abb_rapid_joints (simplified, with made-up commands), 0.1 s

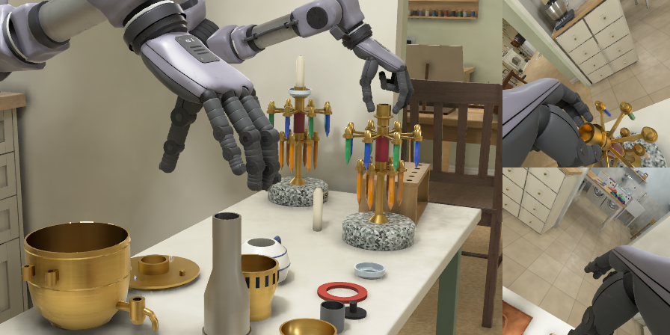R joints 25 25 86 26 -75 -2, 600 -440 332, 0 0 -100, 100 0 0, 96, tips 15 -12 123, 26 105 124, 5 106 125, -16 106 122, -40 102 103. L joints 3 23 106 11 -74 21, 498 405 283, 0 -1 -100, -97 -25 0, 34, tips 15 -22 124, 23 -71 125, 5 -71 125, -11 -40 64, -27 -38 58. Torso joints 767. Base. Camera 989 -1107 506, -45 86 -22, 88 47 1
T_ROB_R: MoveAbsJ [25.3,25.3,85.9,25.7,-74.5,-1.8], v10, fine, tool0;
T_ROB_R: g_MoveTo 96.0;
T_ROB_R: Set_thumb [15.0,-12.0,123.1];
T_ROB_R: Set_index [25.9,105.4,124.4];
T_ROB_R: Set_middle [5.0,106.3,125.3];
T_ROB_R: Set_ring [-16.1,106.2,121.7];
T_ROB_R: Set_little [-39.7,102.0,103.2];
T_ROB_L: MoveAbsJ [3.5,22.8,106.3,11.4,-73.8,21.0], v10, fine, tool0;
T_ROB_L: g_MoveTo 33.8;
T_ROB_L: Set_thumb [14.9,-21.9,124.4];
T_ROB_L: Set_index [22.6,-70.8,125.3];
T_ROB_L: Set_middle [5.0,-70.6,124.7];
T_ROB_L: Set_ring [-11.4,-40.3,64.3];
T_ROB_L: Set_little [-27.1,-37.7,58.2];
Set_torso [766.8];
Set_base [0.0,0.0,0.0];

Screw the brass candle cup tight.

T_ROB_R: MoveAbsJ [25.3,25.2,85.8,25.6,-74.5,-1.9], v10, fine, tool0;
T_ROB_L: MoveAbsJ [8.1,12.2,101.0,-12.8,-81.9,42.4], v1000, fine, tool0;
T_ROB_L: g_MoveTo 34.1;
T_ROB_L: Set_thumb [14.9,-22.0,123.7];
T_ROB_L: Set_index [22.2,-71.4,125.2];
T_ROB_L: Set_middle [5.0,-71.6,125.7];
T_ROB_L: Set_ring [-11.5,-40.0,65.0];
T_ROB_L: Set_little [-27.4,-37.7,58.7];
